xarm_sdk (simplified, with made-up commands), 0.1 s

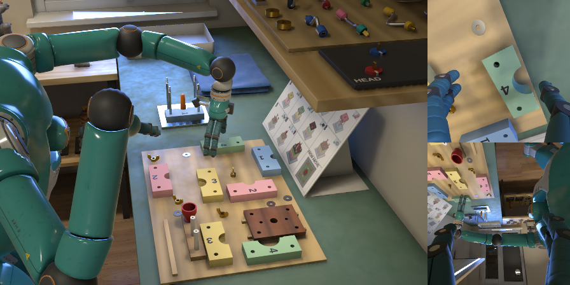R 302 -243 332, 8 76 -64, -100 10 -1, 126, tips 0 -75 146, 12 74 147, -12 74 147. L 610 134 54, -7 3 -100, 53 85 -1, 122, tips 0 72 145, 12 -67 147, -12 -67 147. Base. Camera 255 -1190 877, 22 83 -52, 97 -25 0
right.set_servo_cartesian([302.3, -242.8, 331.9, -179.4, 50.0, -95.2])
right.set_gripper_position(850)
right.move_thumb(0.0, -74.9, 145.6)
right.move_index(11.5, 73.7, 146.7)
right.move_middle(-11.5, 73.7, 146.7)
left.set_servo_cartesian([609.7, 134.3, 54.2, -179.4, -4.2, 148.0])
left.set_gripper_position(822)
left.move_thumb(0.0, 71.7, 145.1)
left.move_index(11.5, -67.4, 146.9)
left.move_middle(-11.5, -67.3, 146.8)
base.move(0.0, 0.0, 0.0)

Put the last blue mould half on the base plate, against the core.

right.set_servo_cartesian([302.3, -242.9, 332.0, -179.4, 50.1, -95.2])
right.move_index(11.5, 73.6, 146.8)
right.move_middle(-11.5, 73.6, 146.8)
left.set_servo_cartesian([626.9, 119.9, 58.3, -179.8, -7.7, 125.6])
left.set_gripper_position(850)
left.move_thumb(0.0, 79.7, 143.1)
left.move_index(11.5, -79.5, 143.4)
left.move_middle(-11.5, -79.0, 143.4)
base.move(-0.1, -0.2, 0.0)
